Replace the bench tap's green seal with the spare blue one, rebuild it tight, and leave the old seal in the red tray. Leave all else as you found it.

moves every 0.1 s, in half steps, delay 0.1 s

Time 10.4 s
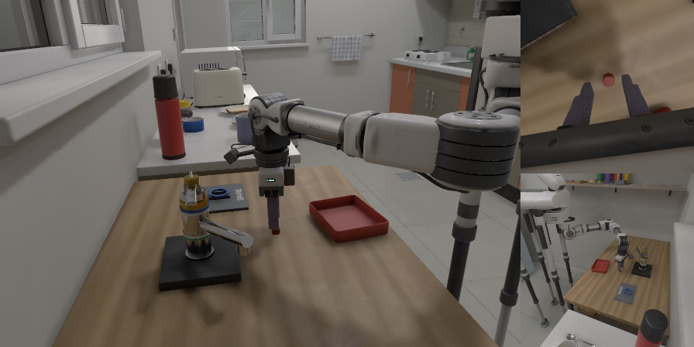C520 R503592433500600499509501600039e564536367

R438412459500504500500
R436412458
R435412457500504500500
R435412457
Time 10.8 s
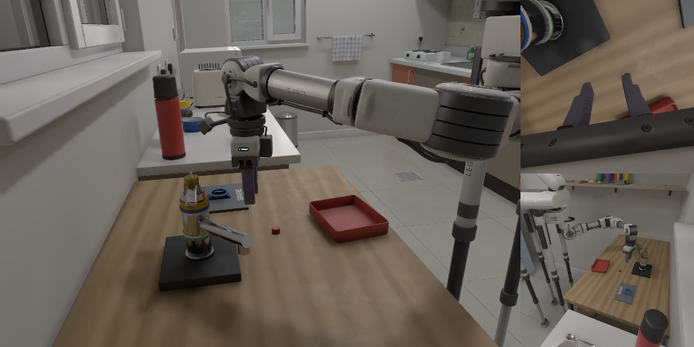C520 R491574425500600500512500599039e561527370

R435414457500504500500
R431422455499504502500
R429432454499504502500
R438458459
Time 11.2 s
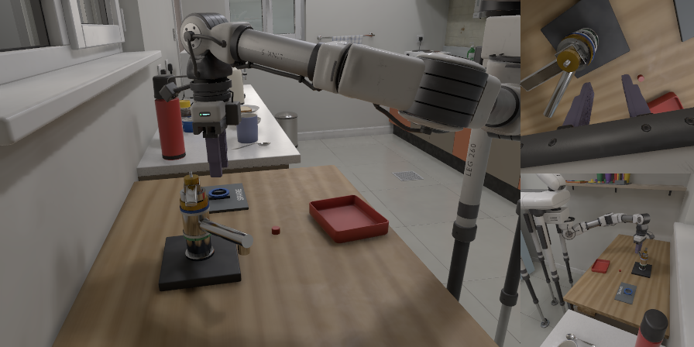C520 R477556417500600500515500599039e556520378

R453482469
R473498482
hold
hold
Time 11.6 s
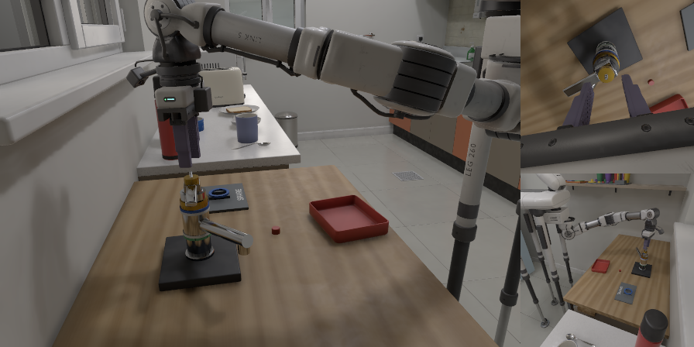C520 R467550410500600500515500599039e551517386

hold
R499514502
R499526502500502500500
R500534500
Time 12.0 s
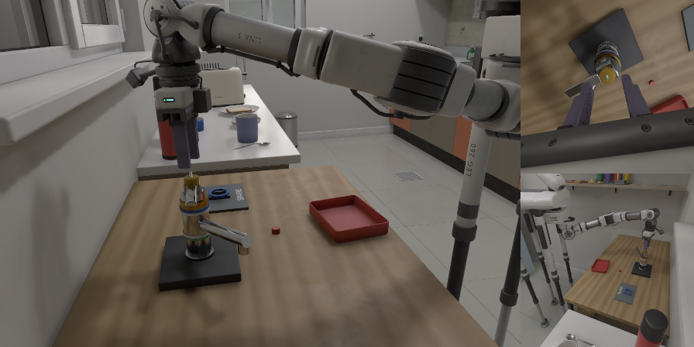C520 R467551410500600500515500599039e551517386

R500534500
R500528500
R500520500
R500510500
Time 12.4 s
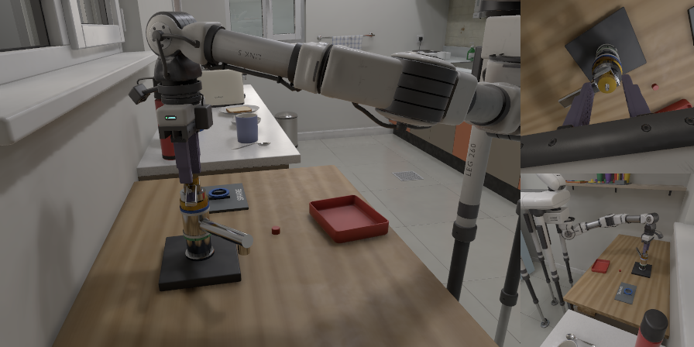C520 R467557410500600500516500599039e551521384

hold
hold
R500500500500500500473
hold
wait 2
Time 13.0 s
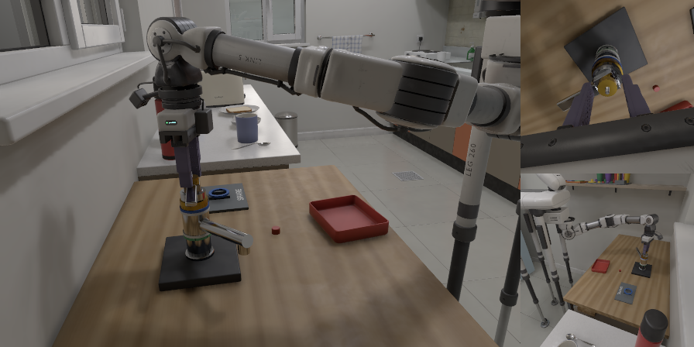C520 R467559410500600500516500599039e551521384

hold
hold
R500500500500492500500
R500500500500454500500
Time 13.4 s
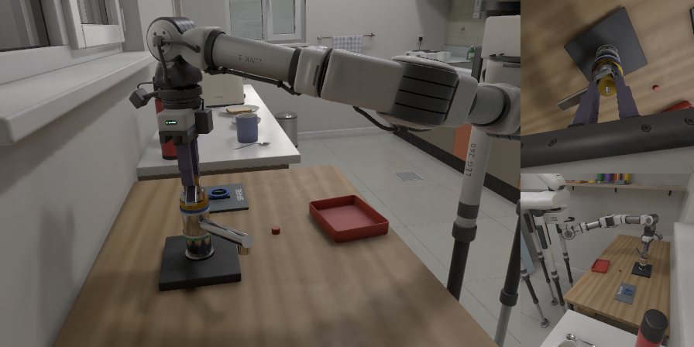C520 R467559410500600500516500599022e551521384

R500500500500410500500
R500500500500386500500
R500500500500382500500
R500500500500382500500
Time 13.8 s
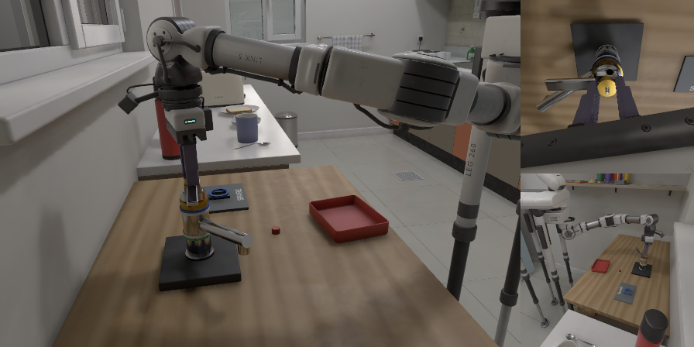C520 R467559410500600500456500590022e551520384

R499500502500382500500
R499500502500382500500
R499500502500382500500
R499500502500382500500
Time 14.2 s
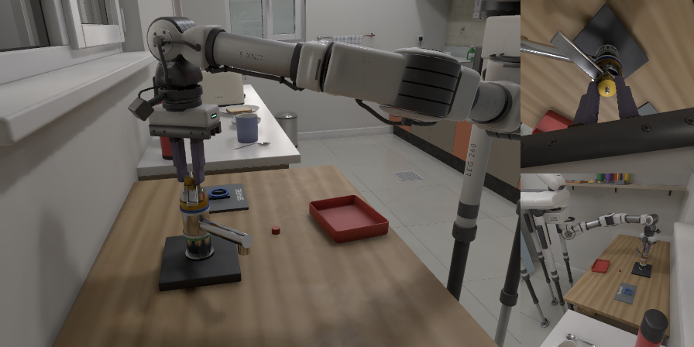C520 R467559410500600500404500528022e552519384

R499500502500382500500
R499500502500382500500
R499500502500382500500
R497500501500382500500
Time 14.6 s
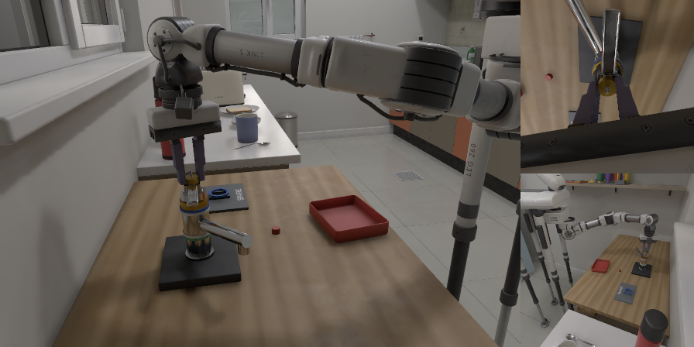C520 R467558410500600500414500448022e552517384

R497500501500382500500
R497500501500382500500
R497500501500382500500
R497500501499382502500
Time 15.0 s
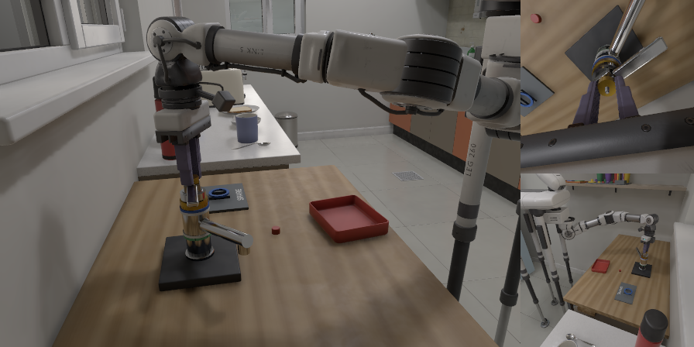C520 R467558410500600500481500402022e553515385

R497500501499382502500
R497500501499384502500
R497500501500382500500
R498500499500382500500
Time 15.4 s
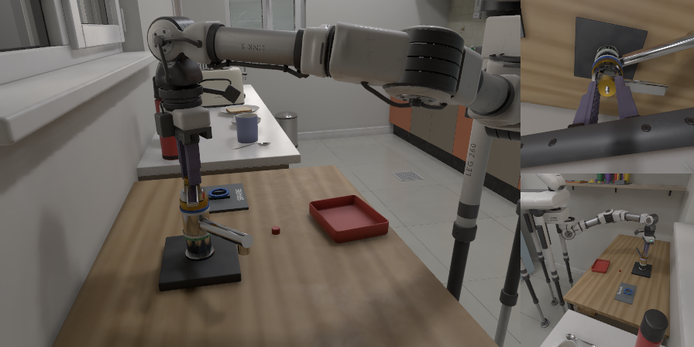C520 R467558410500600500559501419022e553513385

R498500499498382499500
R498500499498382499500
R497500501500382500500
R498500499500382500500
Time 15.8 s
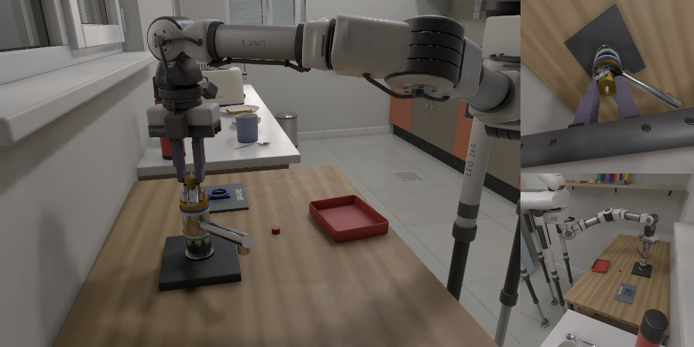C520 R467558410500600500599500490022e554510386

R498500499500382500500
R498500499498382499500
R498500499498390499500
R498500499498428499500
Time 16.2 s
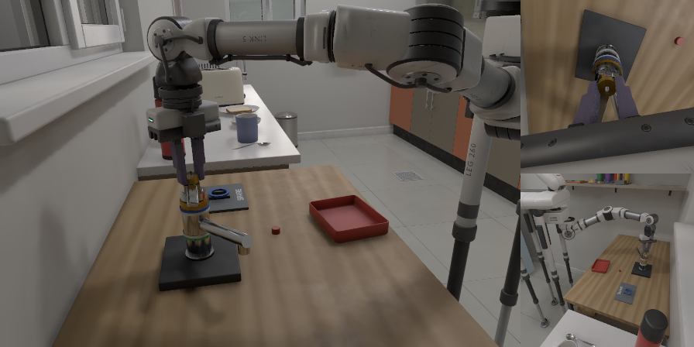C520 R467558410500600500575500566022e554507388

hold
hold
R498500499499500502500
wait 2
R498500499500500500512
hold
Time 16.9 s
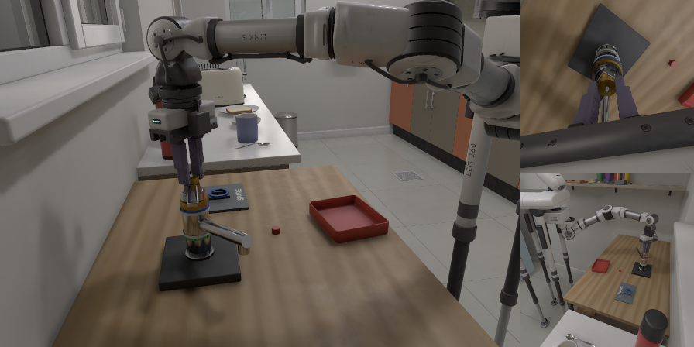C520 R467558410500600500559500581022e555506388

hold
hold
R500500500
hold
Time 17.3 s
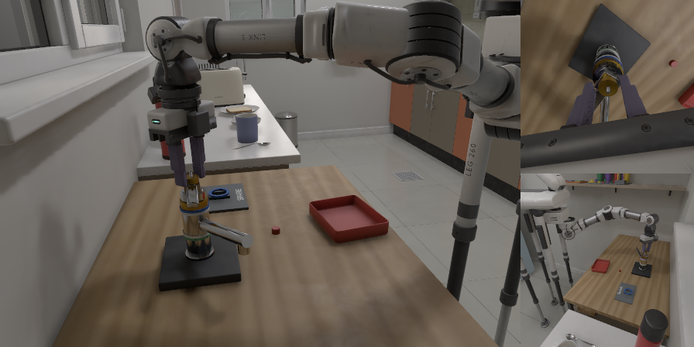C520 R467558410500600500558500581034e554506389

R500500500500508500500
R500500500500548500500
R500500500500590500500
R500500500500612500500
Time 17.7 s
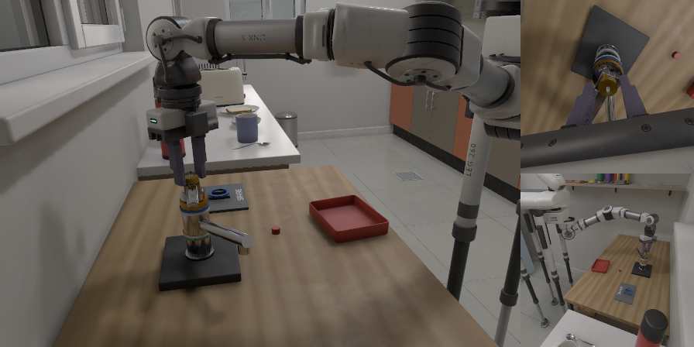C520 R467558410500600500574500567034e554506388

R500500500500616500500
R500500500500618500500
R500500500500618500500
R502500501500618500500
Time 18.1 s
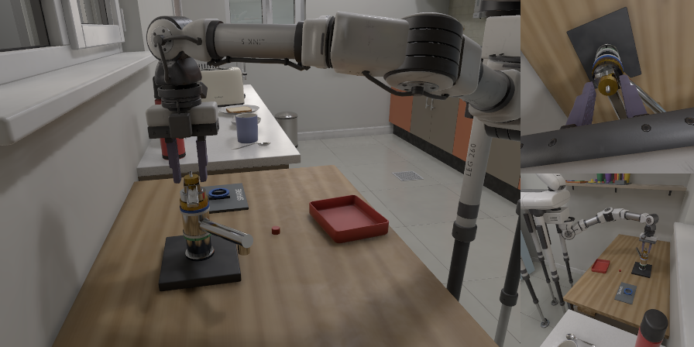C520 R467558410500600500600500491034e554509387

R502500501500618500500
R500500500500618500500
R498500499501618498500
R498500499501618498500
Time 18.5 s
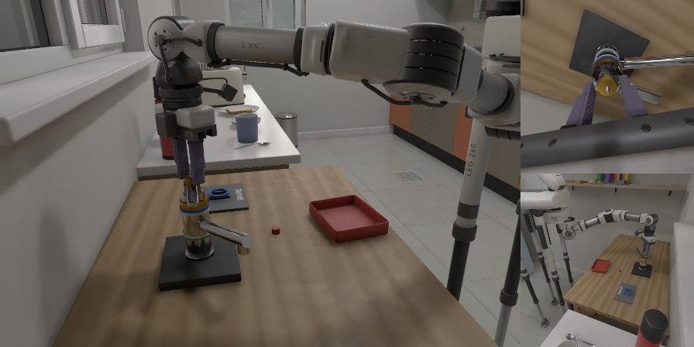C520 R467558410499600500560500420034e554512385

R499502502502616501500
R502500501502616501500
R500500500500618500500
R500500500500618500500
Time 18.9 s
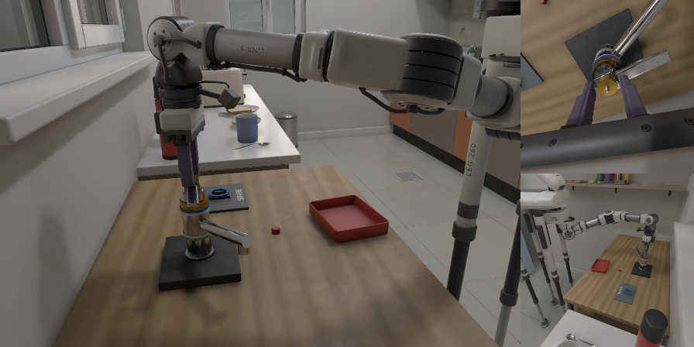C520 R467558410500600500482500402034e553515385

R500500500500618500500
R500500500500618500500
R500500500500618500500
R500502500500618500500
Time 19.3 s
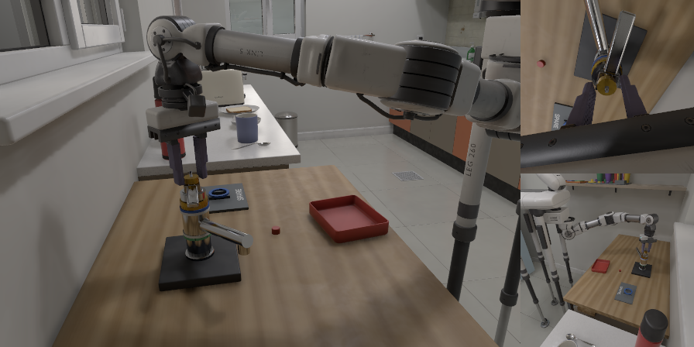C520 R467558410499600500415500447034e552517384

R500500500500618500500
R500500500500618500500
R500500500500618500500
R500500500500618500500
